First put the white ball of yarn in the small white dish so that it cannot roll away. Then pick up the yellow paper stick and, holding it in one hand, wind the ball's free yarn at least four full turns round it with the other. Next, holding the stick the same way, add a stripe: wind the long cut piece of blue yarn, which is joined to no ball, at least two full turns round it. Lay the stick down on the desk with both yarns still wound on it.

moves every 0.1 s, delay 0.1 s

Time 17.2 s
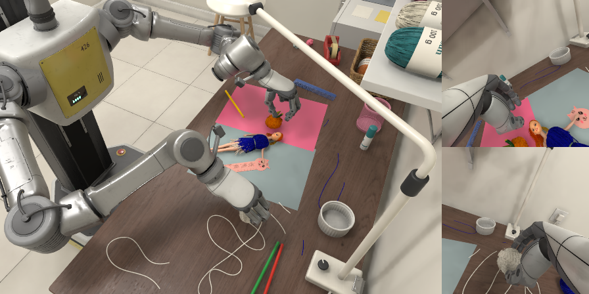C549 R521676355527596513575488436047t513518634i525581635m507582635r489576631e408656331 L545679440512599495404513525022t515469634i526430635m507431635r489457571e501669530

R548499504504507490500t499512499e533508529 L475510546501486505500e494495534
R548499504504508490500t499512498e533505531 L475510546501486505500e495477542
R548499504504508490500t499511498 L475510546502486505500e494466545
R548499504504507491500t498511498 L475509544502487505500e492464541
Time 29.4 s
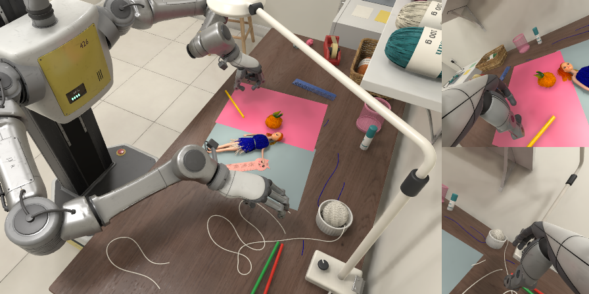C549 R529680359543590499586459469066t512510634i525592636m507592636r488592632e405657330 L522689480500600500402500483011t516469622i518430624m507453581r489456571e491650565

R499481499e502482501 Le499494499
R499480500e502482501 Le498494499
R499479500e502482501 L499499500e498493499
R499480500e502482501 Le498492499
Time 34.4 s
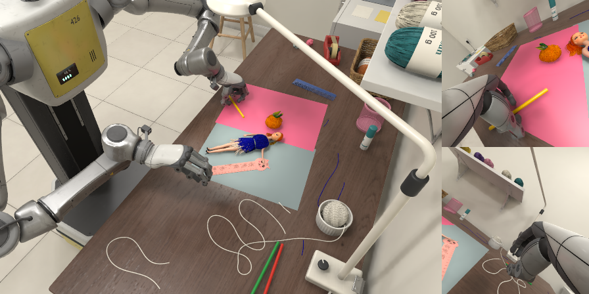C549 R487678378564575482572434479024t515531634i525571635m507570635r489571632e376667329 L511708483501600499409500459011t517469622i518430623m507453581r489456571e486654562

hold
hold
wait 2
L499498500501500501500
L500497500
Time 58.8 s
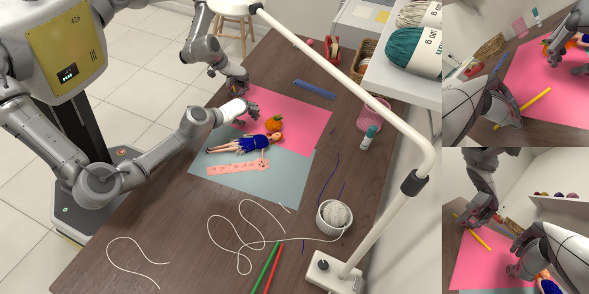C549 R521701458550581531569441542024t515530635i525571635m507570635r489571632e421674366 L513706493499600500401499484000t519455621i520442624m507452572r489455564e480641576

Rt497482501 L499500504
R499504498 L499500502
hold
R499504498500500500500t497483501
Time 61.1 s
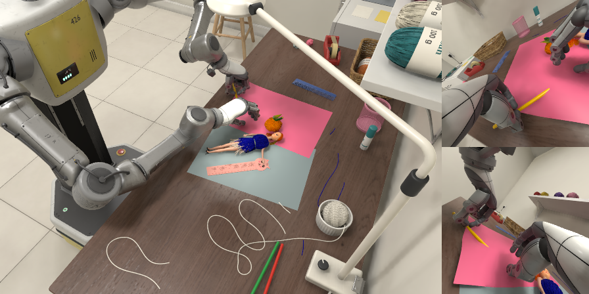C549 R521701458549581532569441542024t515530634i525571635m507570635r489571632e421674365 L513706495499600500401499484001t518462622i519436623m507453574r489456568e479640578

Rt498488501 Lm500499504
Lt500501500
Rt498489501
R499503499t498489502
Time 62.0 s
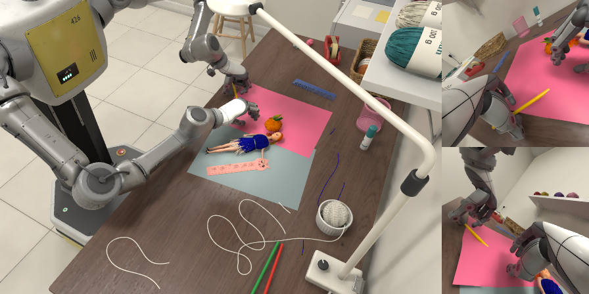C549 R521702458549581532569441542024t515531634i525571635m507570635r489571632e421674365 L513706495499600500401499484013t516470622i518428623m507454580r489456571e479640578

L499493500
L500492500
L500492500
L499493499
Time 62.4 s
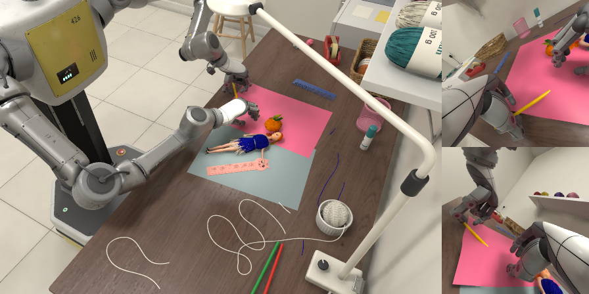C549 R521702458549581532569441542023t515531634i525571635m507570635r489571632e421674365 L513704495499600500401499484013t516470622i518428623m507454580r489456571e479639578

L499495499
hold
R499504499
Rt498490502
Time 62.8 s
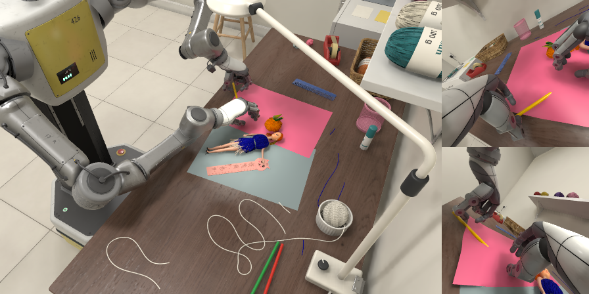C549 R521702458549581532569441542023t515531634i525571635m507570635r489571632e421674365 L513702495499600500401499484013t516470622i518428623m507454580r489456571e479638578

R500503499
Rt498489502
Lt500499500i500501500
L499500504
L498500509t500497499i500504499m500499498r500500499
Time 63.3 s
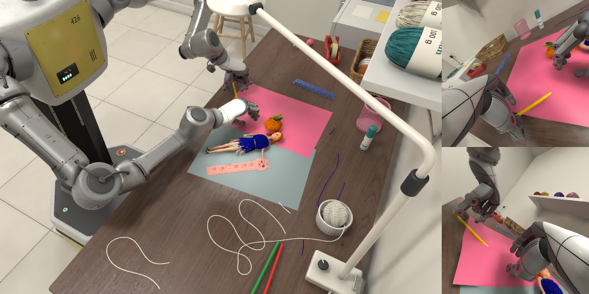C549 R521702458549581532569441542023t515531634i525571635m507570635r489571632e421674365 L513702495499600500401499484013t516470622i518428623m507454580r489456571e479638578

L497500515500501500500t500498500i500502500m500499500r500500501
L497500519t500498500r500501500
Rt498489501 L497500520t500500501r500500501
L497501519i500501500
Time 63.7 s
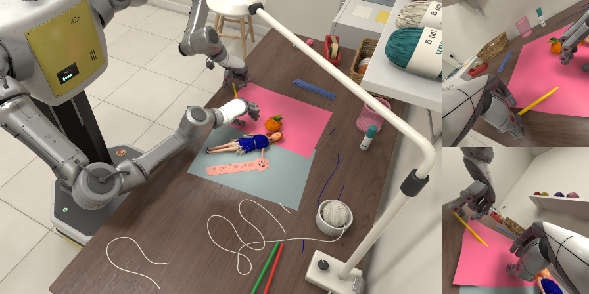C549 R521702458549581532569441542023t515531634i525571635m507570635r489571632e421673365 L512703501499600500401499485010t517468622i518430623m507453580r489457571e475634583

L498504515t500497499i501504499m500500498r500499498
L498508510500501500500t500499500i500501500m499500500r501500500
L499510505r500501500
L499508502r500500501e500502500
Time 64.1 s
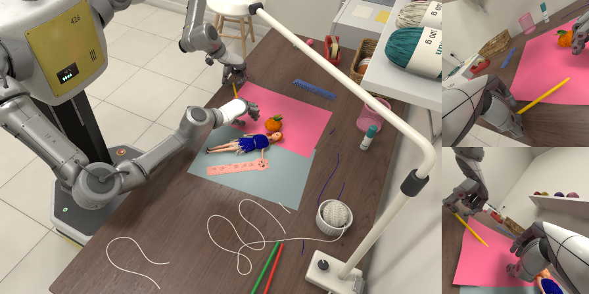C549 R521702458549581532569441542023t515531634i525571635m507570635r489571632e421674365 L511705507499600500401499485007t517466622i518433623m507453579r489456570e471630588

L499505500m500500501e502501498
hold
hold
hold
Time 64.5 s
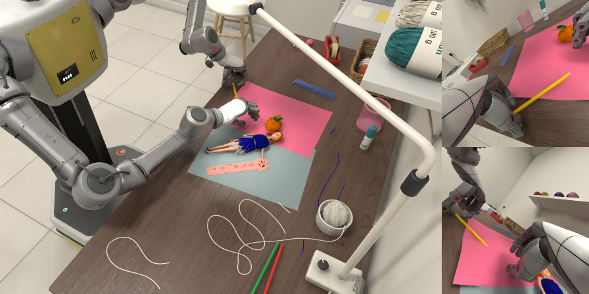C549 R521702458549581532569441542023t515531634i525571635m507570635r489571632e421674365 L511707508499600500401499486009t517467622i518431624m507453580r489456571e471630588

Lt500497500i500503500
Lt501495500i501505500
hold
Lt501495500i501505500
Rt498490502 Lt501495500i500505500
Lt501495500i500505500
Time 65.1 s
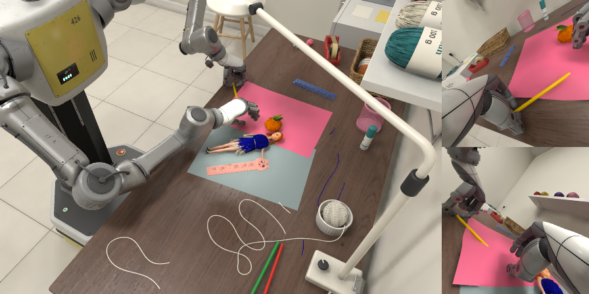C549 R521702458549581532569441542023t515531634i525571635m507570635r489571632e421674365 L511707508499600500401499486001t518462622i519436624m507453580r489456571e471630588

Lt501495500i500505500
Lt500499500i500505500
L499500500t500498499i500503498m500500499
L499501500t500495498i501505497m500500497r500500497
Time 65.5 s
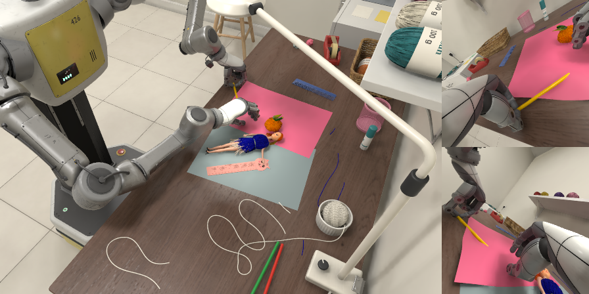C549 R521702458549581532569441542023t515531634i525571635m507570635r489571632e421674365 L511707508499600500401499486000t518458623i519440625m507453580r489456571e471630588

Li501504497m500500496
Lt501493498i501504498r500500497
Rt498489501 Lm500500497r500500497
Lt501492497i501505498m500500497r500500497
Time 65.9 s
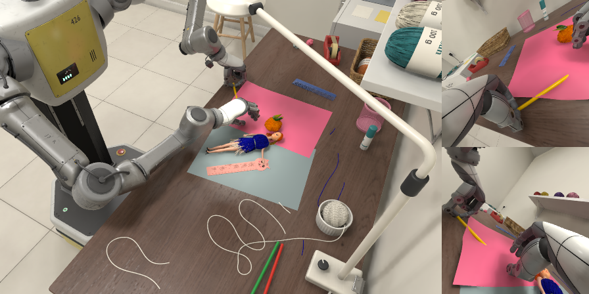C549 R521702458549581532569441542023t515531634i525571635m507570635r489571632e421674365 L511707508499600500401499486000t518458623i519441623m507453577r489456568e471630588

Lt501492497i501506498m500500497r500500497
Lt501492497m500500497r500499497
hold
Lt501492497m500500497r500499497
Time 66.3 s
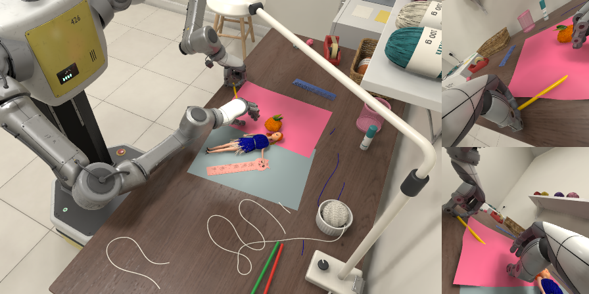C549 R521702458549581532569441542023t515531634i525571635m507570635r489571632e421674365 L511707508499600500401499486000t518458623i520441624m507453573r489456565e471630588

L499499502500500499500
L498499505t501492497m500500497r500499497
L498499508500500499500
L498499510m500499498r500499499
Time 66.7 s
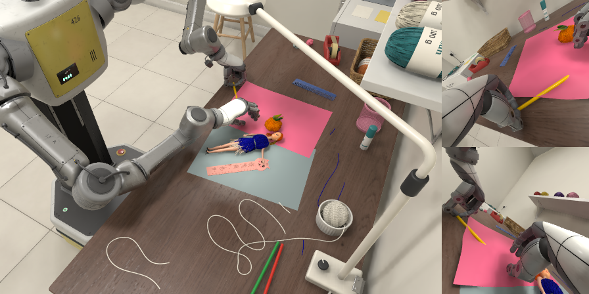C549 R521702458549581532569441542023t515531634i525571635m507570635r489571632e421674365 L511707508500600500401500486000t518458623i520441624m507453570r489455562e470629589

L498499512
L498499512
L497499512
Rt498490502 L497499510
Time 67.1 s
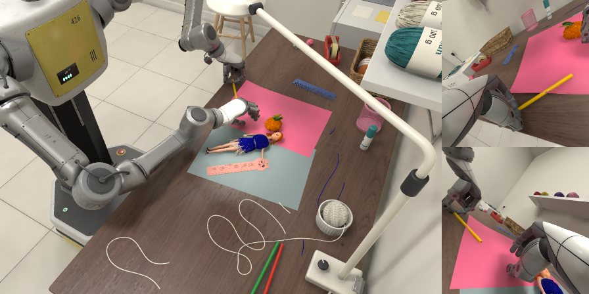C549 R521702458549581532569441542023t515531634i525571635m507570635r489571632e421674365 L510707514501600500401501486000t518458623i520441624m507452568r489454561e467625591

L498499508
L499499506
hold
hold
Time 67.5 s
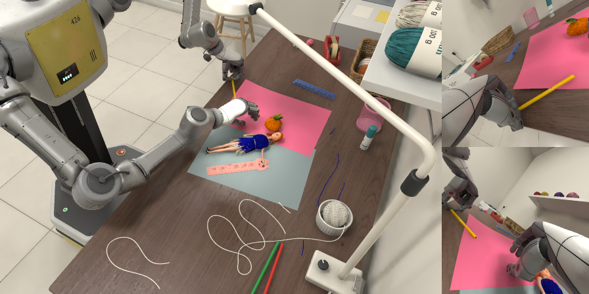C549 R521702458549581532569441542023t515531634i525571635m507570635r489571632e421674365 L510707517501600500401500486000t518458623i520441624m507452568r489454561e465621593

hold
hold
hold
hold
L500500502500502500500
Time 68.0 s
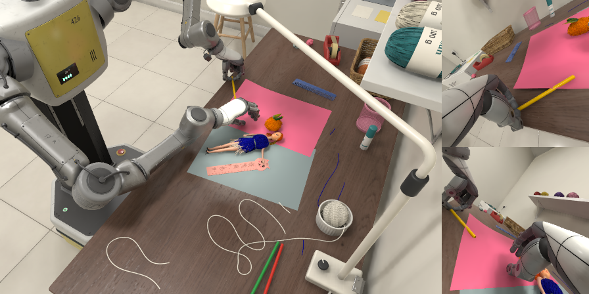C549 R521702458549581532569441542023t515531634i525571635m507570635r489571632e421674365 L510707518500600500401500485000t518458623i520441624m507452568r489454561e465621593

Rt498489501 L502500505500504500500
L504499509500506500500
L505499511500508500500
L506499513500509500500
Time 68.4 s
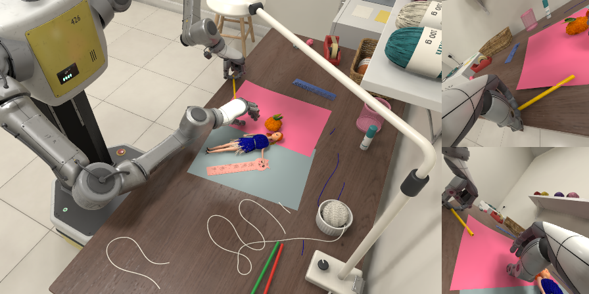C549 R521702458549581532569441542023t515531634i525571635m507570635r489571632e421674365 L511707520500600500400500492000t518458623i520441624m507452568r489454561e463617594

L507499514500509500500
L507499514500508500500
L507499514500507500500
L506499514500506500500
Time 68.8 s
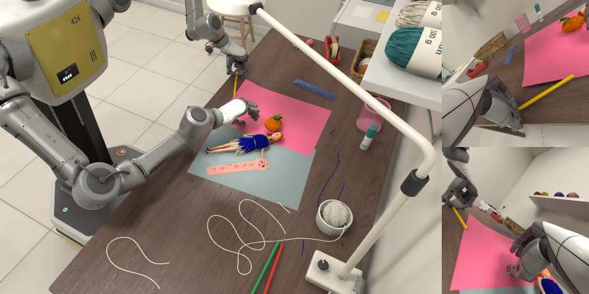C549 R521702458549581532569441542023t515531634i525571635m507570635r489571632e421674365 L514707526500600500400500505000t518458623i520441624m507452568r489454561e459609596

L506499513500505500500
L506499511500504500500
L505499510500504499500
L503499508500508499500
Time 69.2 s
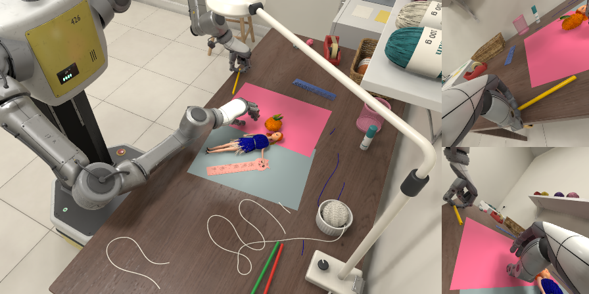C549 R521702458549581532569441542023t515531634i525571635m507570635r489571632e421674365 L517707532500600500401500512000t518457623i520441624m507452568r489454561e457604596

L502499506500512500500
L501499503500514500500
L500499502500513500500
L500499501500511500500
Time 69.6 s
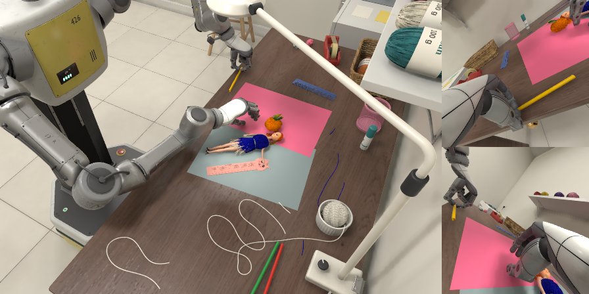C549 R521702458549581532569441542023t515531634i525571635m507570635r489571632e421674365 L518707534501600500404500529000t518457623i520441624m507452568r489454561e455600596

Rt498490502 L500499500500508500500
hold
hold
L499499500500501500500
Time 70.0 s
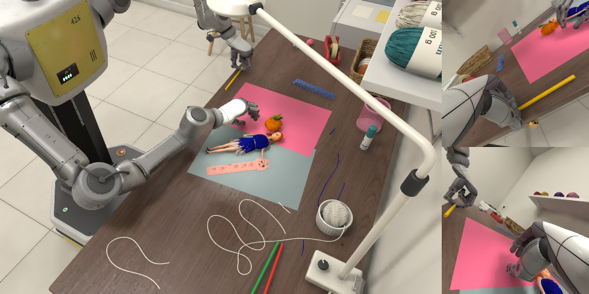C549 R521702458549581532569441542023t515531634i525571635m507570635r489571632e421674365 L518707534501600500408500538000t518457623i520441624m507452568r489454561e455599596

hold
L499500500500500500500
hold
hold
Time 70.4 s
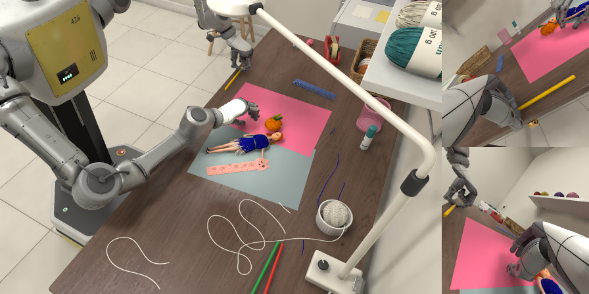C549 R521702458549581532569441542023t515531634i525571635m507570635r489571632e421674365 L518707534500600500408500539000t518457623i520441624m507452568r489454561e455598596

hold
L500499499
hold
Rt498489501
Lt502492496i500505498
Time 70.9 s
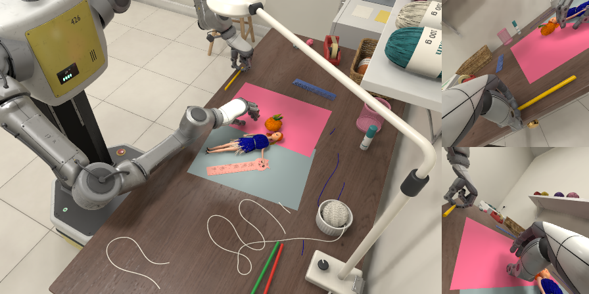C549 R521702458549581532569441542023t515531634i525571635m507570635r489571632e421674365 L518707534500600500408500539000t518457623i520441624m507452568r489454561e455599596

hold
R498497499 Lt501496498i500503499
R496485497 Lt500500501i501500500
R493471492500502499500 Lt500501500
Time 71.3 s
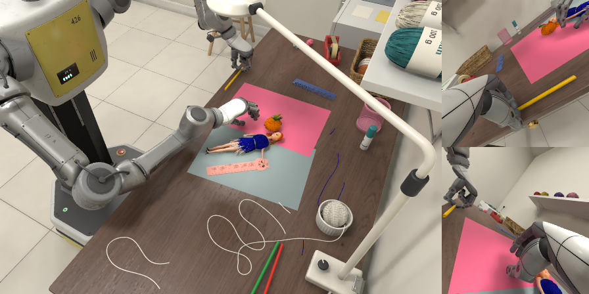C549 R521701457549581531569442542029t514526635i525571635m507570635r489571632e421673365 L519707534500600500408500539000t518458623i519441624m507452568r489454561e455599596

R487460484500504499500t501503500 Lt500501500i500499500
R482461475500507498500t501508499e493479473 Lt500501500i500499500
R479469467501511498500t502509499e485488473 Lt500501500i500498500
R477475462501513498500 L497500497t499506500i499494500m500500501
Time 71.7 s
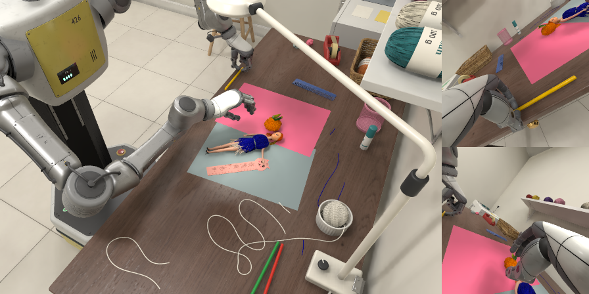C549 R516686449553580527571440536028t515526635i525571635m507570635r489571632e420665356 L519707534500600500408500539000t518459623i520439624m507452568r489454561e455598596

R476478460500514497500 L495500492500501500500t499508499i499491499m500501506r500502505
R477482458500515497500e475502479 L492499486500503500500i498492499r500501506
R478487456500515498500e474503480 L490499480500504500500i499494500m500500507r500501506
R479493454500515498500e472506482 L489499479500504500500t500501500i499500500m500500506r500501506
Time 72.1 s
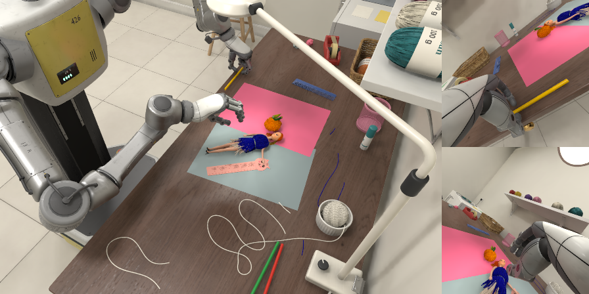C549 R508678433560578518575437522024t515530634i525571635m507570635r489571632e410665345 L517707531500600500409500541007t517466622i519431623m507453573r489455564e455600596

R480500453500515498500e470508485 L489499480500504500500m500500505
R481503453500515498500e470508487 L491499483500503500500i500502500r500501503
R482505453500515499500e470508488 L493499487500502500500m500500502
R482505452500515499500e470507489 L495499493r500500501
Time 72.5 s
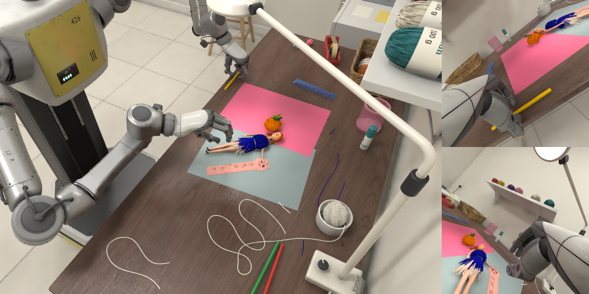C549 R499677411565576503576435504024t515530634i525571635m507570635r489571632e397667338 L513707522500600500411500546009t517467622i518431624m507453579r489456570e457604596

R482505452499515498500e471505490 L497499497
R482505454499515498500e473504491
R484505458500514499500e476504493
R487504465500511499500e480502495
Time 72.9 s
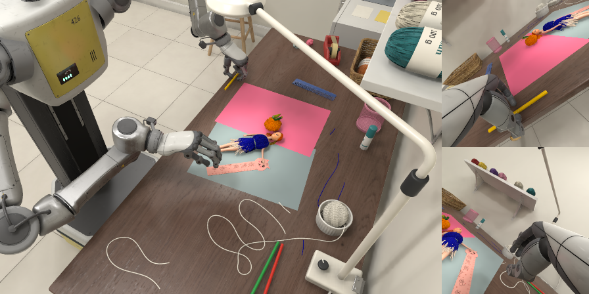C549 R492679390566575489574433488024t515530634i525571635m507570635r489571632e384670333 L512707520500600500411500546009t517467622i518431624m507453580r489456571e458605596

R490503474499509499500e486501496
R493501483499506499500e492501498
hold
hold
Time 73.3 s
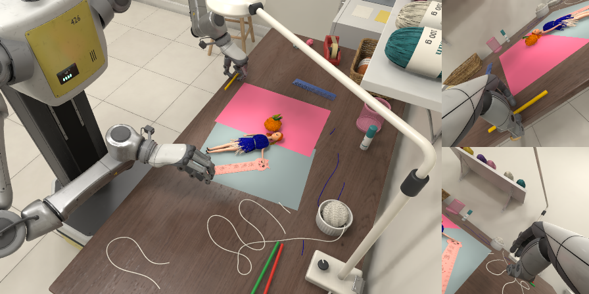C549 R489680380565574482571433480024t515530634i525571635m507570635r489571632e378670331 L512707520500600500411500546009t517467622i518431623m507453580r489456571e458605596

R499500500
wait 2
Lt500499500i500501500
Lt501495500i501505500
hold
Lt501495500i501505500
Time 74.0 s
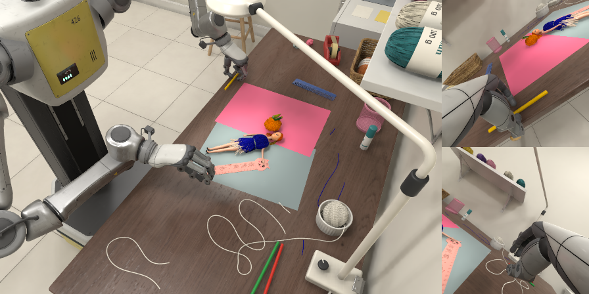C549 R489680380565574481571433480024t515530634i525571635m507570635r489571632e377670331 L512707520500600500411500546007t517466622i518432624m507453580r489456571e458605596

Lt501495500i500505500
Lt501495500i500505500
Lt501495500i500505500
Lt501495500i501505500
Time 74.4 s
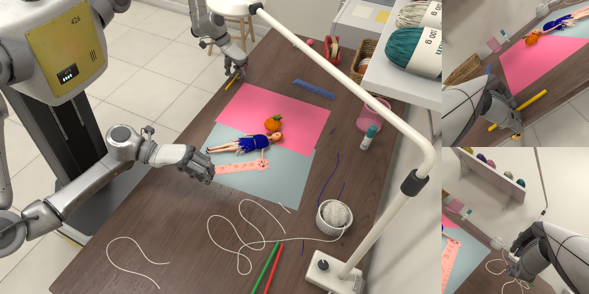C549 R489680380565574481571433480024t515530634i525571635m507570635r489571632e377670331 L512707520500600500411500546000t518459622i519439624m507453580r489456571e458605596

Lt500499499i500502499
Lt500496498i501504497m500500498r500500498
L499500500t501495497i501505496m500500496r500500497
Lt501493498r500500497
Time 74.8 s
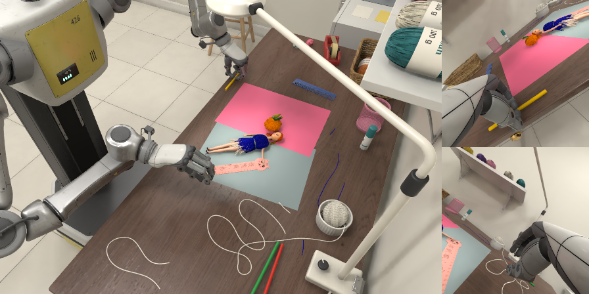C549 R489680380565574481571433480024t515530634i525571635m507570635r489571632e377670331 L512707520500600500411500546000t518459622i519440624m507453580r489456571e458605596

Lt501493498i501505499m500500497r500500497
Lt501493498m500500497r500500497
Lm500500497r500500497
L499499500t501494497m500500497r500500497
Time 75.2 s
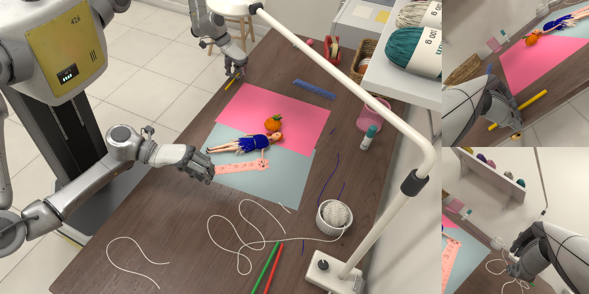C549 R489680380565574481571433480024t515530634i525571635m507570635r489571632e377670331 L512707520500600500411500546000t518458623i520441624m507453575r489456567e458605596

L499497500t501494497m500500497r500499497
L499496500500501499500
L499493499m500500497r500499497
L499490500
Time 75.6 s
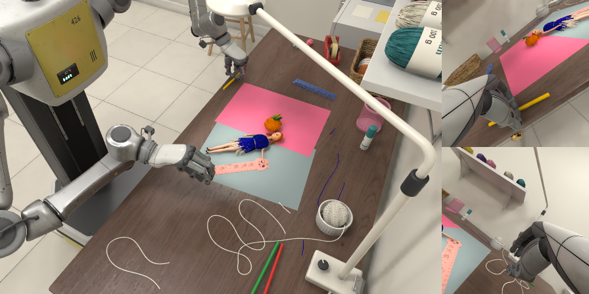C549 R489680380565574481571433480024t515530634i525571635m507570635r489571632e377670331 L512707520500600500412500547000t518458622i520441624m507453571r489455563e457604596

L499487500
L500485498i500505497m500499498r500499499
L508478487
L517473476
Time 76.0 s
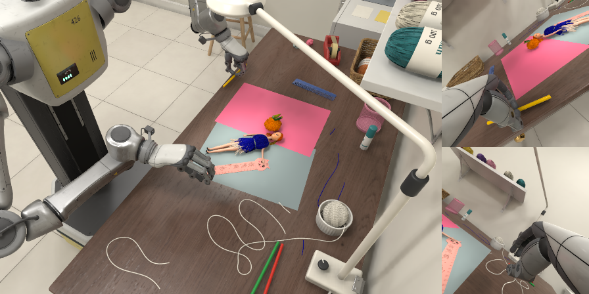C549 R489680380565574481571433480024t515530634i525571635m507570635r489571632e377670331 L513702520501600500412501547000t518458622i520441624m507453569r489455561e456600596

L521473467500499500500
L520477462500498500500
L519479460500497500500
L518481459500497500500
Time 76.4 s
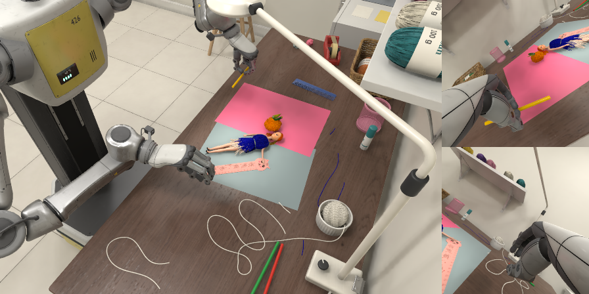C549 R489680380565574481571433480024t515530634i525571635m507570635r489571632e378670331 L521691507500600500411500546000t518458622i519441624m507452568r489454561e463606593

L511483456500497499500
L502485454500497499500
L493488454e533525469
L487490454500498499500
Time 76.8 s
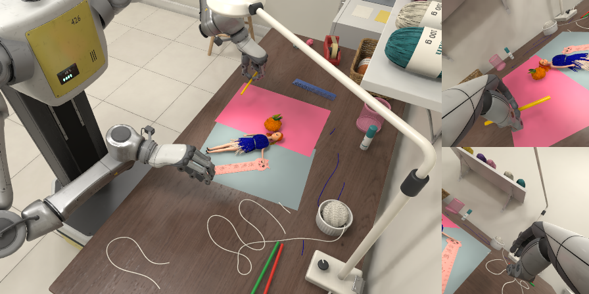C549 R489680380565574481571433480024t515530634i525571635m507570635r489571632e378670331 L526685489500600500409500542000t518458622i519441624m507452568r489454561e476619584

L483492454500497499500
L483492454500497500500
L483492454500498500500
L483493454500498500500
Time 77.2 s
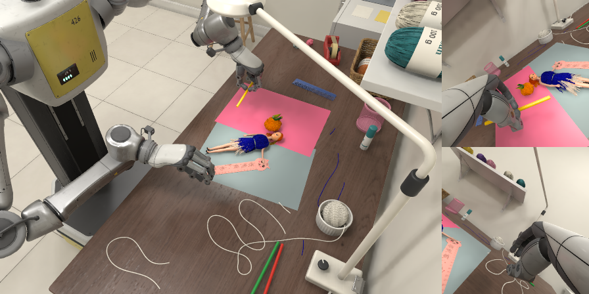C549 R489680380565574481571433480024t515530634i525571635m507570635r489571632e378670331 L521681469500600500408500538000t518458622i519441624m507452568r489454561e489629569

L482493454500497500500
L482494455e520512447
L481495455500498499500e517510447
L480496456500498499500e514509446
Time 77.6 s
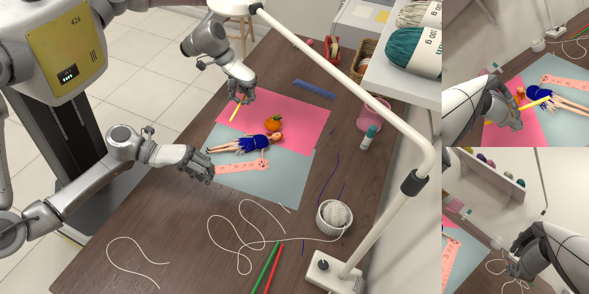C549 R489680380565574481571433480024t515530634i525571635m507570635r489571632e377670331 L514679449500600500406500535000t518458622i519441624m507452568r489454561e499637548

L480498456500498500500
L479498456500498500500
L479498456500498500500
L479498457499498500500e500504447
